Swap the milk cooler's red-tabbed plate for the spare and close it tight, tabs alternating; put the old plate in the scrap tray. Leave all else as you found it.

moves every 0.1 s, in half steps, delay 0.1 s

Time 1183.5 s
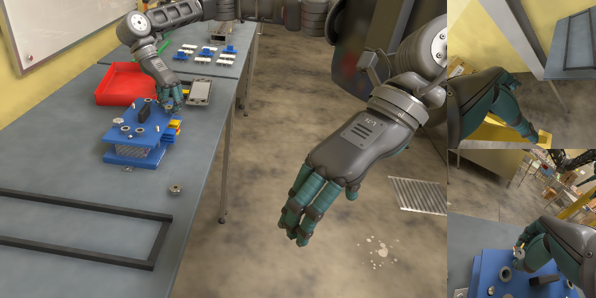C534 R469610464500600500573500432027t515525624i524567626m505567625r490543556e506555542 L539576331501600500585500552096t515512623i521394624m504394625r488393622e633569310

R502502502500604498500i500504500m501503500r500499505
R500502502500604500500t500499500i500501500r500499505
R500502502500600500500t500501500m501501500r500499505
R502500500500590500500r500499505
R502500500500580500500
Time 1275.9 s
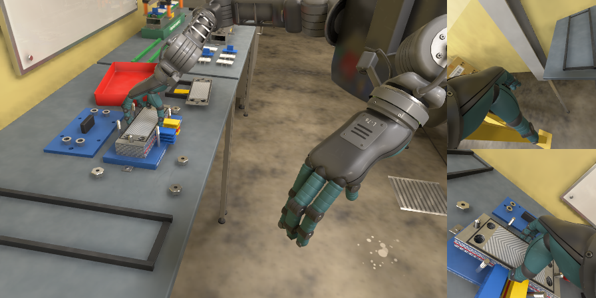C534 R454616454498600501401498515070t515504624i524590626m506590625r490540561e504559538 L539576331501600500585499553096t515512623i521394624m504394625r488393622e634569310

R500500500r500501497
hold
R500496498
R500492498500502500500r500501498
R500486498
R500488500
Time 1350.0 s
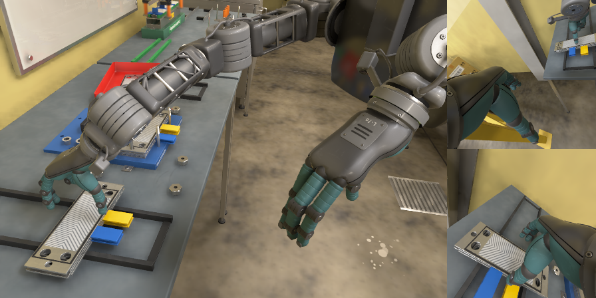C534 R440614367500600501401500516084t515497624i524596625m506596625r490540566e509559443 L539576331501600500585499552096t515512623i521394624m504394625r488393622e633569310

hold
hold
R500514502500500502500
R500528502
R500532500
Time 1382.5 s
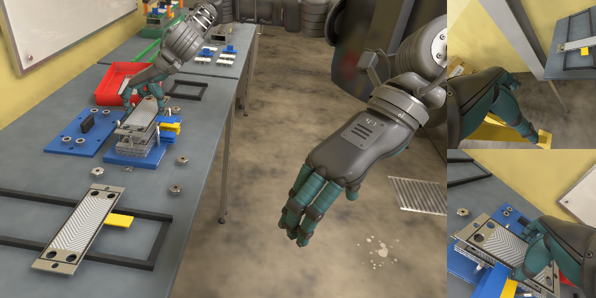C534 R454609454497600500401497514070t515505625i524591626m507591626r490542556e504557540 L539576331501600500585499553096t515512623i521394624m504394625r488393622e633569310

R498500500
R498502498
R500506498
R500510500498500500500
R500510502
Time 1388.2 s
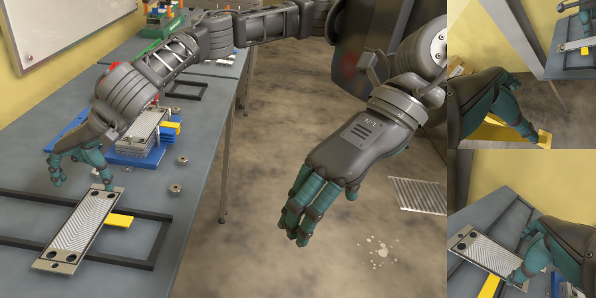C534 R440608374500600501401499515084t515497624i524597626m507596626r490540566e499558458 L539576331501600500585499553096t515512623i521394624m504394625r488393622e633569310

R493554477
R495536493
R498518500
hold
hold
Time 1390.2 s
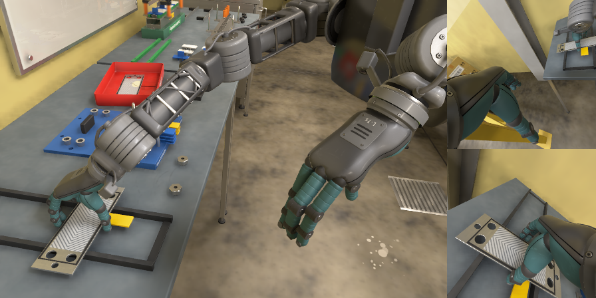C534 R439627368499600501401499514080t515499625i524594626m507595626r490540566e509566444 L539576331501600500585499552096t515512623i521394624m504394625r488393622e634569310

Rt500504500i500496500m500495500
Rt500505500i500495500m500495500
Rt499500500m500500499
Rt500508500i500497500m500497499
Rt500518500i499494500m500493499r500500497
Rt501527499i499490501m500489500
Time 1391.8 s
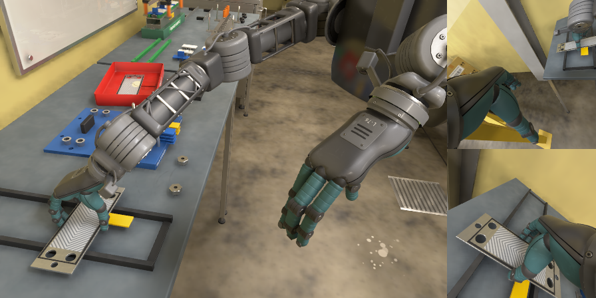C534 R439626368499600501401499514070t516504624i523590625m506589625r490541557e509565444 L539576331501600500585499553096t515512623i521394624m504394625r488393622e634569310

R502482500
R500476500
R498478500
hold
hold
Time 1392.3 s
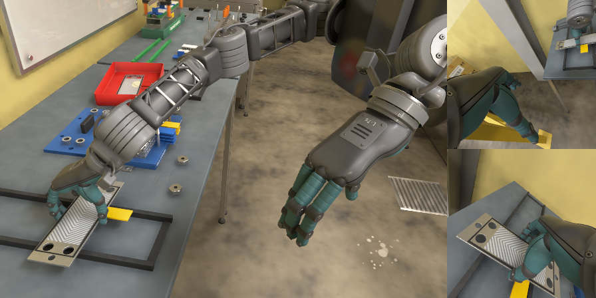C534 R439621368499600501401499514070t516504624i523590625m506589625r490542556e507564445 L539576331501600500585499552096t515512623i521394624m504394625r488393622e634569310

hold
R500472500
R500442502
R501420512
R503420528e463466547
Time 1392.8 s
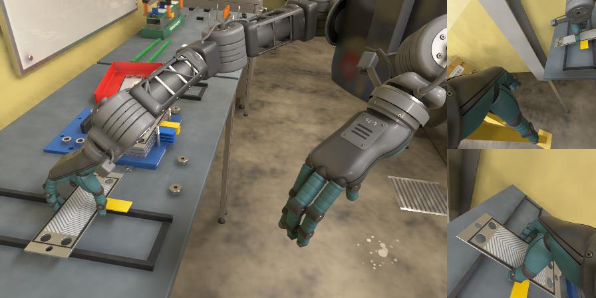C534 R440614368499600501401498514070t516504624i523590625m506589625r490542556e506561447 L539576331501600500585499553096t515512623i521394624m504394625r488393622e634569310

R509446559502500500500t500525498r500501500e451478578
R514478587e447496609
R516498603e451502617
R519500605
R518500603
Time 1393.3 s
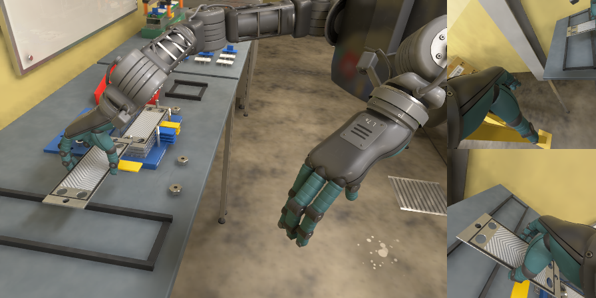C534 R443604388498600501401497514070t515504624i523589625m506589625r490543556e494557469 L539576331500600500585499552096t515512623i521394624m504394625r488393622e634569310

R518502603
R516502603502500498500
R516500603
R516500601
R516500601e512490597
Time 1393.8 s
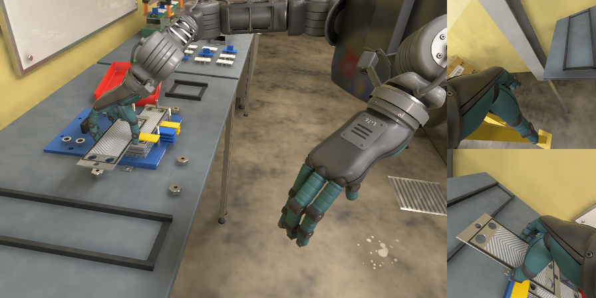C534 R447604415497600501401497514070t515504624i523589625m506589625r490543556e490559498 L539576331500600500585499552096t515512623i521394624m504394625r487393622e633569310

R516500601
R516498601
R518500601
R518502597
R514510583502500500500
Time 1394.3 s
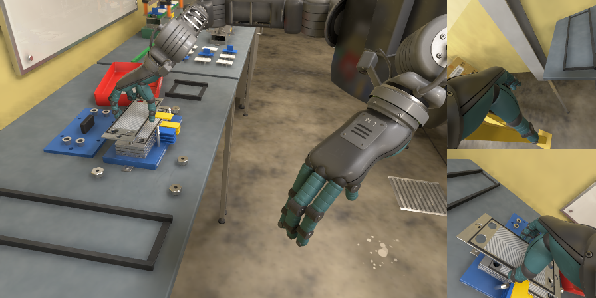C534 R452604442497600502401497514070t515504624i523589625m506589625r490543556e496557525 L539576331500600500585499552096t515512623i521394624m504394625r488393622e633570310

R510520563
R504524536
R501522512
R500514500
hold
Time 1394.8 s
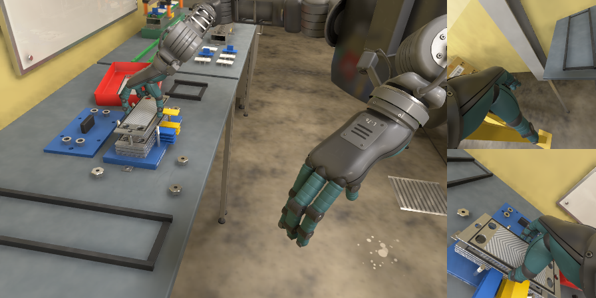C534 R453609453497600502401497513070t515504624i523589625m506589625r490543556e503557538 L539576331501600500585499553096t515512623i521394624m504394625r488393622e633570310

hold
hold
R498500500500502500500
hold
R500504502
R500508502
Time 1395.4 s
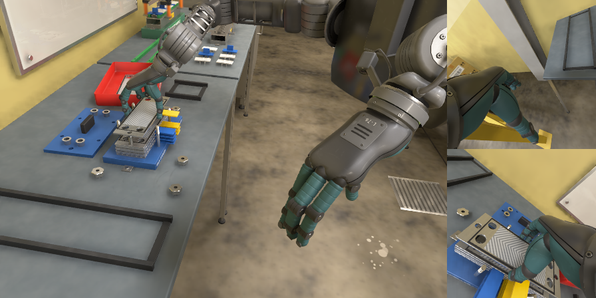C534 R453609453497600502401497514070t515504624i523589625m506589625r490543556e503557537 L539576331501600500585499553096t515512623i521394624m504394625r488393622e633570310

R500510500
R500510500
R500508500
R500506500
R500504500
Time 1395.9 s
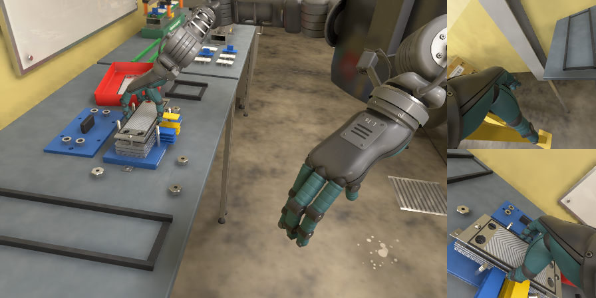C534 R453612453497600502401497514070t515504624i523589625m506589625r490543556e503558538 L539576331501600500585499552096t515512623i521394624m504394625r488393622e633570310

hold
hold
hold
R500508500
R500516500502502500500
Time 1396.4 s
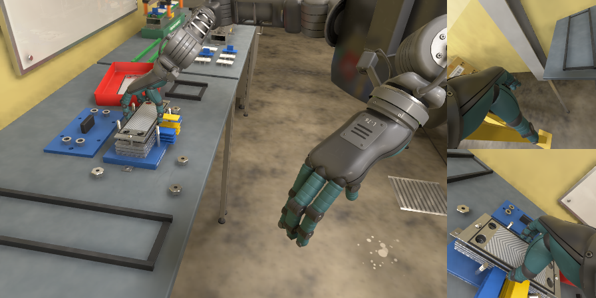C534 R453612453497600502401497514070t515504624i523589625m506589625r490543556e503558537 L539576331501600500585499553096t515512623i521394624m504394625r488393622e633570310

R500516500
R498510500
R500508502
R500506502e500494500
hold
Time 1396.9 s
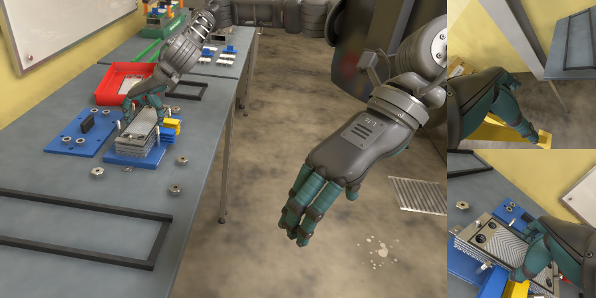C534 R453616453498600503401497515070t515504624i524589625m506589625r490543556e503559537 L539576331501600500585499552096t515512623i521394624m504394625r488393622e633570310

hold
hold
hold
R500502500t501519499i500491500m500491499
Rt500507500i500497500m500497500
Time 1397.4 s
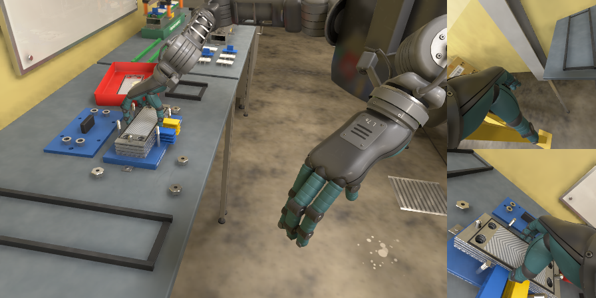C534 R453616453498600503401497515071t515503624i524589625m506589625r490543556e503558537 L539576331501600500585499553096t515512623i521394624m504394625r488393622e634569310

Rt500499500i500501500m500501500
Rt500497500i500503500m500503500
Rt500495500i500505500m500505500
Rt501494500i500506500m500506500r500498504
Rr500499505
Rt501496500i500502500m500502500r500499505
Rr500499506
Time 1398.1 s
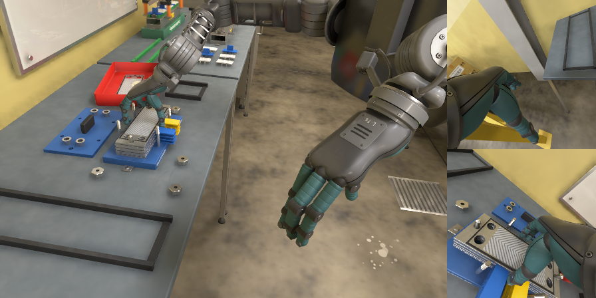C534 R453616454498600503401497515084t514497624i524596625m506596625r490542559e503558537 L539576331501600500585499552096t515512623i521394624m504394625r488393622e633569310

hold
R500498498t501500500r500499504
Rt502500500
Rt502501500
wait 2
R500476498t501512500i500488500m500488500
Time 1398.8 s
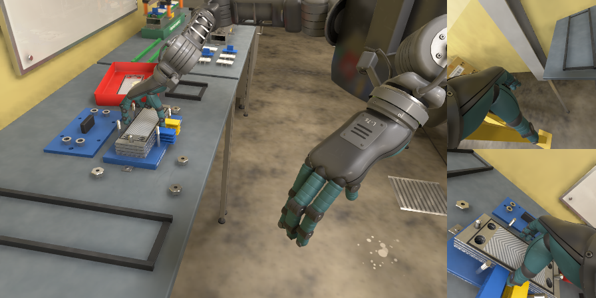C534 R453616453498600503401497515085t514496624i524597625m506596625r490540566e503558537 L539576331501600500585499552096t515512623i521394624m504394625r488393622e633569310

R494452499t501513500
R468444506t500512500i500489500m500488500
R441452513498500500500t500512500i500488500m500488500
R420472518t500512500i500488500m500488500
R408490519498500498500t500511500i500488500m500488500
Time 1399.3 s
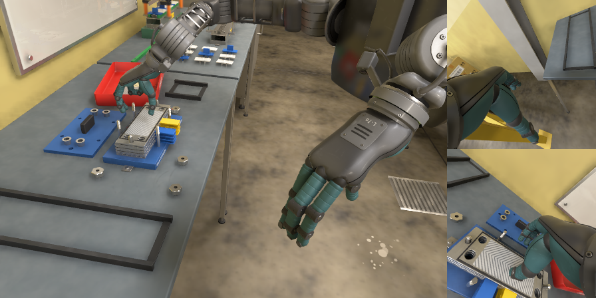C534 R447606454498600503401497515056t515510624i524582626m506582625r490540566e502556537 L539576331501600500585499553096t515512623i521394624m504394625r488393622e634569310

R404500520t500509500i500494500m500495500
R404500520498500500500t500502500i500496500m500496500
R404506520t500502500e485500472
R410514519498500500500i500498500e484500470
R427528515t500509499i499495499m500495499r500500499e487504471
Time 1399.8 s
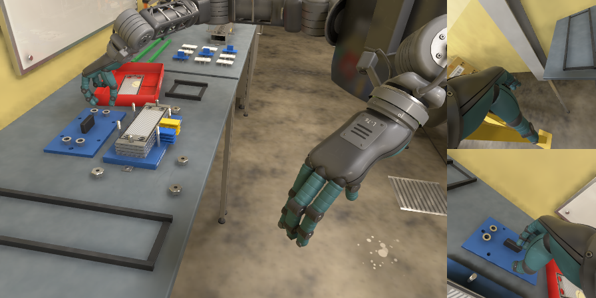C534 R422605460499600501401499515034t515522624i524570626m506570625r490540566e499556531 L539576331501600500585499553096t515512623i521394624m504394625r488393622e633569310

R451544510t500504499i499497499m500498499r499500500
R476542505t500501500i500501500m500501500r500500501
R494532503r500500501
R500516502m500502501
hold
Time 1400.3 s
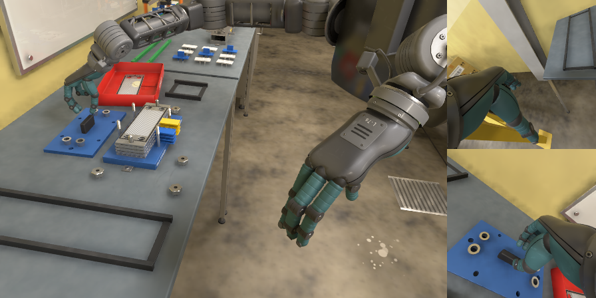C534 R411614462500600501401499515028t515526624i524569625m506569625r490540566e497558526 L539576331501600500585499553096t515512623i521394624m504394625r487393622e634569310

R500500500498500500500t500499500
hold
hold
R500522498502496500500
R500544498502494500500
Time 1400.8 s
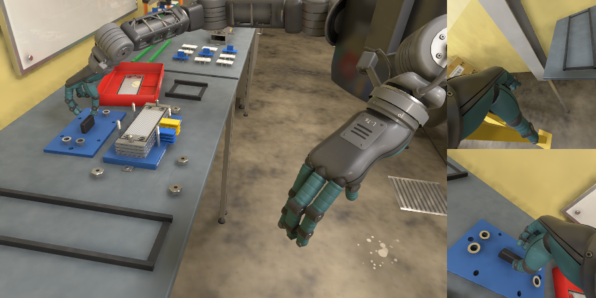C534 R411615462499600500401499515030t515524624i524569625m506570626r490540566e497559526 L539576331501600500585499553096t515512623i521394624m504394625r488393622e634569310

R500548498
R500538500500498500500
R500520500
R500508500
hold
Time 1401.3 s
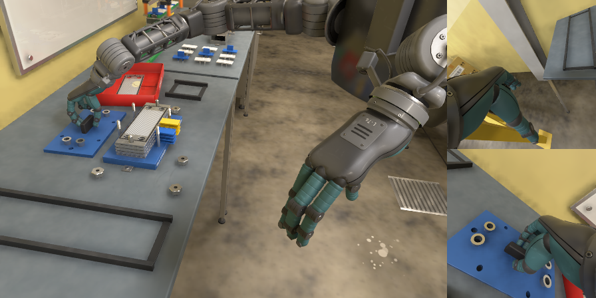C534 R411624462500600501401500512030t515524624i524569625m506570626r490540566e497562525 L539576331501600500585499553096t515512623i521394624m504394625r488393622e634569310

Rt500504500i500495500m500494500
hold
Rt500504500i500495500m500494500
Rt500504500i500495500m500494499
Ri500495500m500494500
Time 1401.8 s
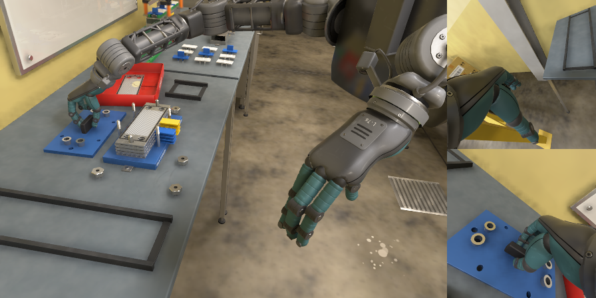C534 R411624462500600501401500512020t515528624i524564625m506563626r490540566e497562525 L539576331501600500585499553096t515512623i521394624m504394625r488393622e634569310

Rt500503500i500495500m500494500
Rt500504500i500495500m500498500
Ri500494500m500500499
Rt500504500i500499500m500501499
Rt501510497i499494497m499493497r500500499
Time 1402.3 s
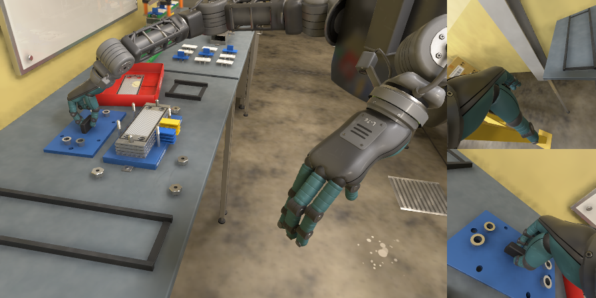C534 R410624462500600501401499512012t515532624i524559626m507560625r490540566e497562525 L539576331501600500585499552096t515512623i521394624m504394625r488393622e633569310

Rt503530486i496483492m499483492r500500497
Rt507545472i494474487m498475486
Rt508548467i494472485m498473484r500500497
Ri494472485r500500497
hold
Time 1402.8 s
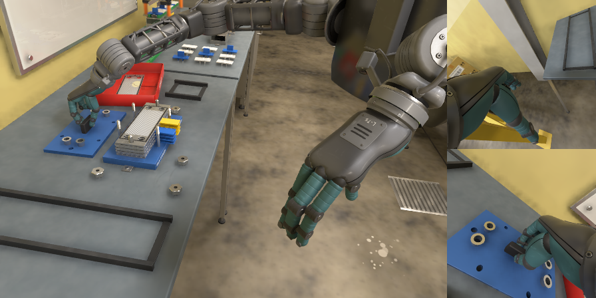C534 R411624462500600501401499512007t516536623i524558625m506558625r490540563e497562525 L539576331501600500585499553096t515512623i521394624m504394625r488393622e634569310

Rr500500497
Rr500500497
hold
R500494500r500501497
R500490500
